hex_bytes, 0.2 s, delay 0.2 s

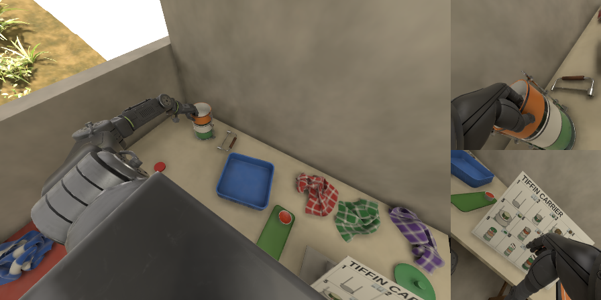R 333 558 -295, 0 100 0, 57 0 82, 81, tips 13 -10 103, 18 89 104, 3 90 105, -11 90 102, -24 88 86. L -167 574 608, 13 98 15, -79 19 -58, 0, tips 15 -34 104, 18 -46 106, 5 -41 103, -10 -39 102, -22 -42 91. Base. Head 35 55. Camera 1546, 0 82 57, 100 0 0

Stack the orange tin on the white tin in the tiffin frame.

80080080080080080000080080080080080080080080080080080080080080080080280C840800800800FFF800800800800800800800800800800800800800800800800800800800800
